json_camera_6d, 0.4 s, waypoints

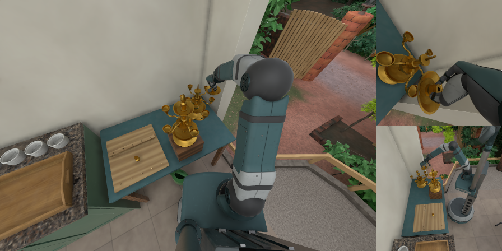R 168 -250 841, 33 37 87, -47 -73 50, 10, tips 16 29 124, 16 64 125, 7 45 63. Base. Head 3 56. Camera 895, 0 -56 -83
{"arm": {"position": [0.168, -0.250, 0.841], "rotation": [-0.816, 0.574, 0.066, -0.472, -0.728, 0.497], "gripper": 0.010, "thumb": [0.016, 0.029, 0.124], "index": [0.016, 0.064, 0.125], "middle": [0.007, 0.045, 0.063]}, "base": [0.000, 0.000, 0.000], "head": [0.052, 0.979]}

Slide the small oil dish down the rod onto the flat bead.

{"arm": {"position": [0.092, -0.314, 0.833], "rotation": [-0.768, 0.641, 0.021, -0.560, -0.687, 0.463], "gripper": 0.000, "thumb": [0.016, 0.045, 0.119], "index": [0.017, 0.048, 0.120], "middle": [0.007, 0.045, 0.063]}, "base": [0.000, 0.000, 0.000], "head": [0.052, 0.979]}
